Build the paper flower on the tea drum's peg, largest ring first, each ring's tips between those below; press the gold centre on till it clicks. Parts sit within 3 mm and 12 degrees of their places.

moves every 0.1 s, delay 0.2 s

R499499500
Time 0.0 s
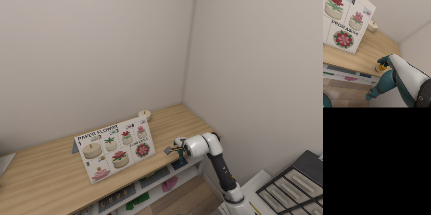C535 R524641335500600500483500598096t515488623i521606624m504606625r487607622l472604602e571634259

hold
Ri501500500r500489501l500498501
Ri502500500m501500500r500458494l502476507
Ri502500500m502500500r502437467l506446496
Rm502500500r503451448l507440468
Rl505463455
Rl501490466
Rl500500486
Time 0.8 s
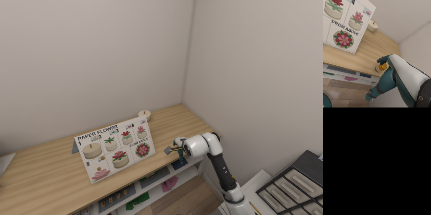C535 R524641335500600500483500599096t515488623i523605624m506606625r490540580l478541585e571634259

Rr500500495l500501494
hold
R497498501500500501500
R495497503501501503500
R491495506502502505500
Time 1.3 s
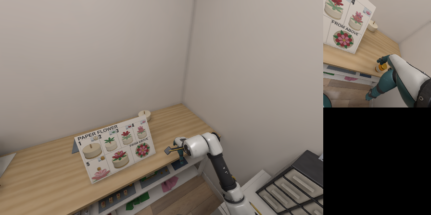C535 R524641335500600500483500598096t515488623i523606624m506606625r490540567l479539560e571634259

R488494508503502507500
R485492511503503510500
R483490514504503513500
R481488516504504515500
R478485518505505517500
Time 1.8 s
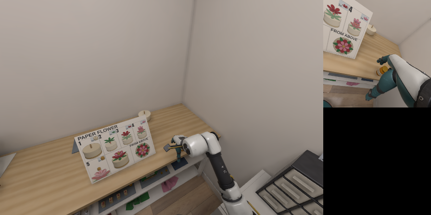C535 R519639339491600503486496599096t515488623i523606624m506606625r490540566l479539560e569634260

R476482520505506520500
R475479522505506523500
R474475523505506525500
R474471525505507528500
R474467525504508530500
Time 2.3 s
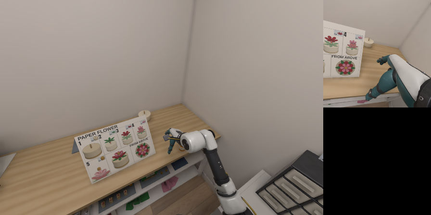C535 R507630349459590513498485599096t515488623i523606624m506606625r490540566l479539560e565634264

R475462526504508533500
R478458527504508536500
R482454527503508538500
R486451528502508541500
R491448528501508543500
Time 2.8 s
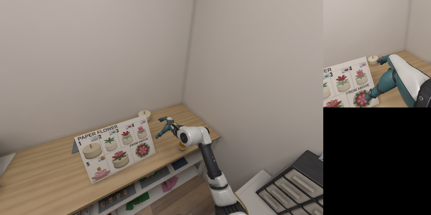C535 R494612363421556526520483597096t515488623i523606624m506606625r490540566l479539560e558634268

R498448527501508545500
R505446527500508547500
R512448526500507548500
R519451525500507549500
R526456525500506551500
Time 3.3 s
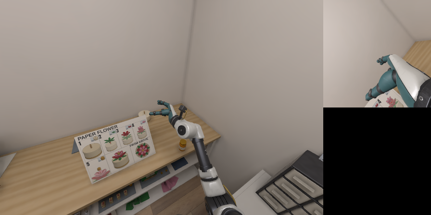C535 R493585377408490538537504593096t515488623i523606624m506606625r490540566l479539560e550632275

R532461524499506552500
R538468523499506553500
R542476521500506553500
R545486519501507553500
R546496517501507552500
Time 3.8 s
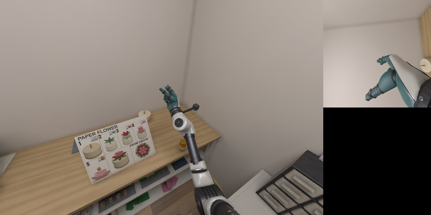C535 R509564389450426545528535589096t515488623i523606624m506606625r490540566l479539560e541629281

R545506514502507552500
R543514511503508551500
R539522508503510550500
R534529504503511548500
R528534501504512546500
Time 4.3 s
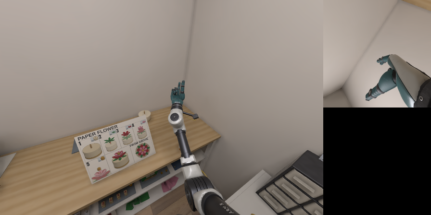C535 R535565397528414543502545589096t515488623i523606624m506606625r490540566l479539560e532625286

R522538497504513544500
R517539495504514542500
R513536496504515542500
R509532499504516543500
R505526501503516542500
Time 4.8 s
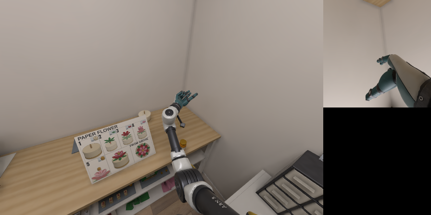C535 R549582397582450528491537593096t515488623i523606624m506606625r490540566l479539560e525620290

R499522501502516540500
R494518500501516536500
R490515498500516533500
R486512495499515530500
R483509493498514527500
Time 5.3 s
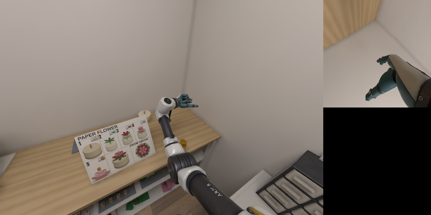C535 R552599396599512502495527596096t515488623i523606624m506606625r490540566l479539560e519607300

R481506492496513524500
R480503491495513521500
R481500490495512519500
R481499489496511516500
R483497489496510514500
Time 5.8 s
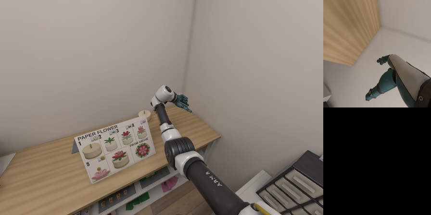C535 R544605392583551478506531595096t515488623i523606624m506606625r490540566l479539560e516593307

R484496489496509512500
R486495490496507510500
R488496491496505507500
R491496493497504505500
R493496495498503504500
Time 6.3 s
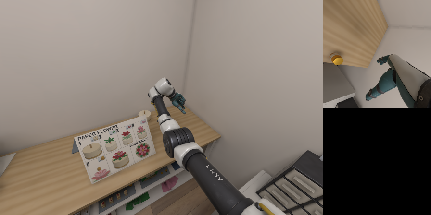C535 R534606387564567461513541590096t515488623i523606624m506606625r490540566l479539560e514583311

hold
R497497498499501501500
hold
R499498498
hold
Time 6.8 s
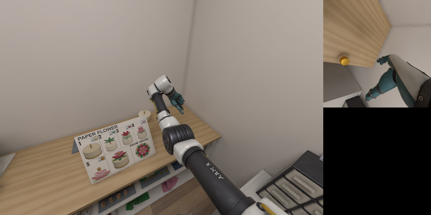C535 R532605386559568457514544589096t515488623i523606624m506606625r490540566l479539560e514581311

hold
B500500503
B501501512
B502502525
B503503538
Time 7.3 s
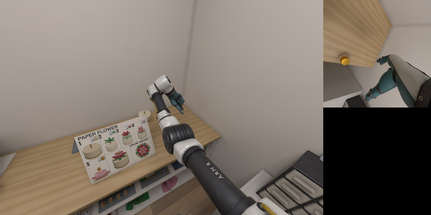C535 R532605385559568456514544588096t515488623i523606624m506606625r490540566l479539560e513581312

B504503549
B504504559
B505505568
B505505575
B506505577
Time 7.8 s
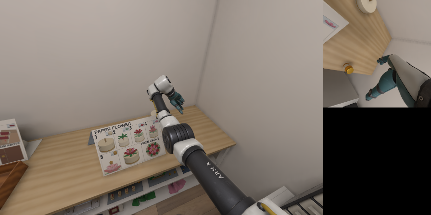C535 R532605386559568456514544588096t515488623i523606624m506606625r490540566l479539560e514581311

B506506578
B506506578
B505505573
B504505567
B504504560
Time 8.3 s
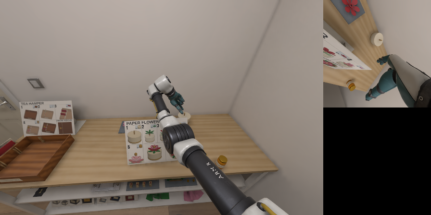C535 R532605385559568456514544588096t515488623i523606624m506606625r490540566l479539560e514581311

B503503548
B503502537
B502502524
B501501511
hold
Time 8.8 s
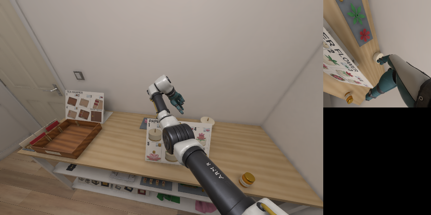C535 R532605385559568456514544588096t515488623i523606624m506606625r490540566l479539560e514581311

hold
hold
hold
hold
R498510492t500504501i500494501m500495500
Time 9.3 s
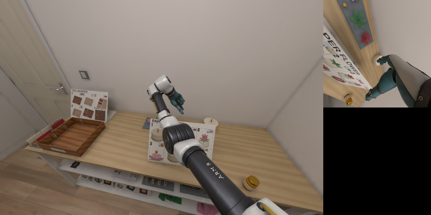C535 R532605385559568456514544588096t515488623i523606624m506606625r490540566l479539560e514581312

R498522486t500512501i500485501m500488500
R497532481t500512501i500486501m500488500
R497531481500500499500t500513500i501489500m500488500
R497529482t500512500i501489500m500488500
R497527483t500513500i500489500m500488500
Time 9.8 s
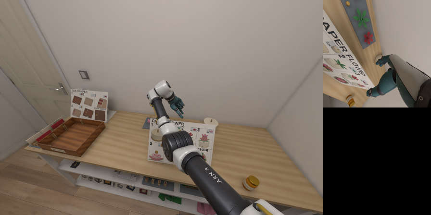C535 R532612382559568457514544589081t515498624i523592626m506596625r490540566l479539560e514590308

R498520487t500513500i500489500m500488500
R498515489t500511500i500488500m500488500
R498508494t500510500i500487500m500488500
Rt500509500i500487500m500488500
Rt500510500i500494500m500488500
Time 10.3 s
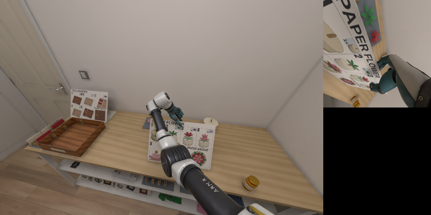C535 R531625375559568456514544588040t515518624i524573626m506575625r490540566l479539560e512602301

Rt500510500i500494500m500495500
R500498498t500504500m500495500
Rt500504500
Rt500503499i499497499m500497499
Rt500504500i500494500m500495500
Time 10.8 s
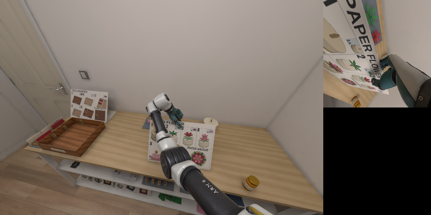C535 R531626375559568456515544588016t515531625i524561626m506562626r490540566l479539560e512602301

R499498499t500505500i500494500m500495500
Ri500494500m500495500
Rt500505500i500500499m500501500
Rt500505500
Rt500505500m500502500
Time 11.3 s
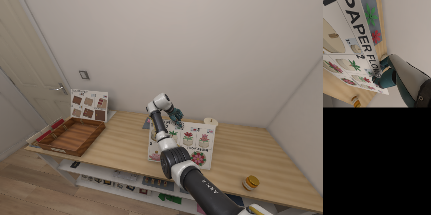C535 R531626375559568456515544588004t515537624i524554626m506556626r490540566l479539560e512602301

Ri499498499m500498499
Rt501509496i498493498m500493497r500501498l500500498
Rt502519491i498488496m499489495r500500497l501500497
Rt503525487i497486495m499487494r500500497
Rm499488494r500500497l501501497
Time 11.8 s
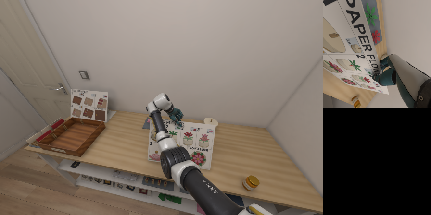C535 R531626374559568456515544588000t516542624i524556625m506557625r490540566l478539559e512602301

Rr500500497
Ri498486494r500500497l500500498
R499497498m500488494r500500497l500500498
R498495498
Ri496487494r500501497l500501498
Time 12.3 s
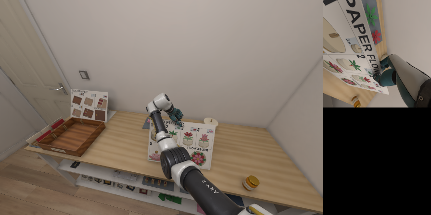C535 R531626374559568456514544588000t515543623i524555625m506556625r490540560l479540555e512602301

hold
hold
R499492498r499501499l500501498
R499488498
R499488499
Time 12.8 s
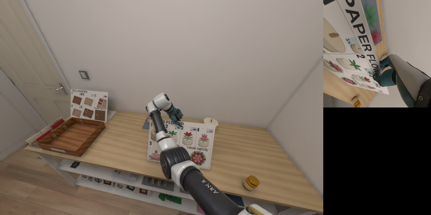C535 R530625374559568456514544588000t516543623i523555625m507555625r490541557l478541552e512602301

R499493499r500501499
hold
hold
R507498498
R515498496
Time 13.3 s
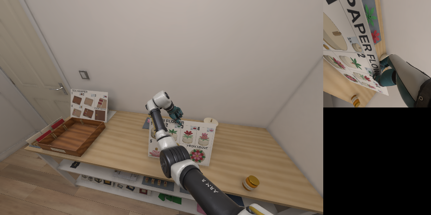C535 R530622374559568456514544588000t516543623i523555625m507555625r490542556l478542551e512601301

R526498494
R534498492
R542498491
R546498490
R548497489
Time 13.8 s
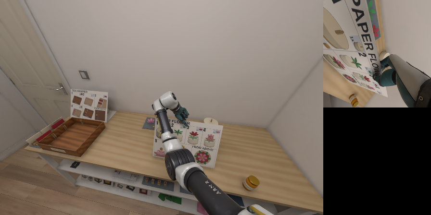C535 R541622372559568457515544589000t516543623i523555625m507555624r490542556l478542551e517605300

R549497489t501524489r500501500
R549497489
R549497489
R548498489
R548497489
